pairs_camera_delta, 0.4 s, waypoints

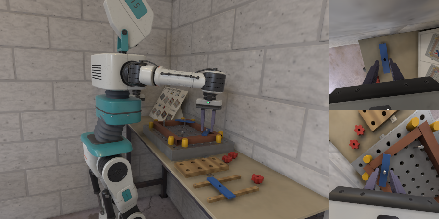R 232 108 1142, -4 98 19, -92 -11 37, 38. L -236 41 1738, -4 98 19, 92 -4 38, 38. Base. Camera 424, 3 -98 -19

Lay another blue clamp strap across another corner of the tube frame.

R: position x=-3 y=-23 z=-67 rotation rx=+0.3 ry=-6.7 rz=-1.5 | L: position x=+0 y=+25 z=+9 rotation rx=+0.3 ry=+0.1 rz=-0.1 grip=-38 | base forward=+0 left=+0 turn_left=+0.0
